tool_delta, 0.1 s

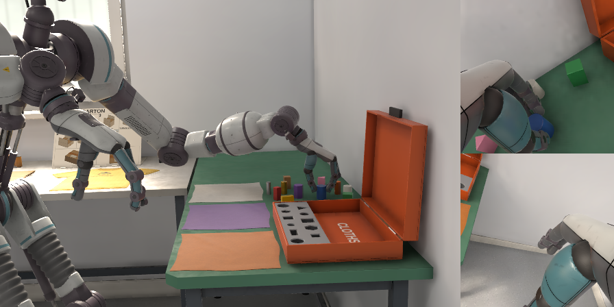R -242 238 913, 0 100 0, 91 0 -41, 119, tips 21 -14 152, 30 130 154, 6 130 155. L 289 418 1611, 0 100 -1, -100 0 -1, 26, tips 21 -33 153, 30 -79 155, 6 -79 155. Camera 461, -1 18 98, 100 4 0

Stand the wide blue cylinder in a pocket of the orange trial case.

R500500500t500500500 L500500497500500500485t500493498i500504499m500502499
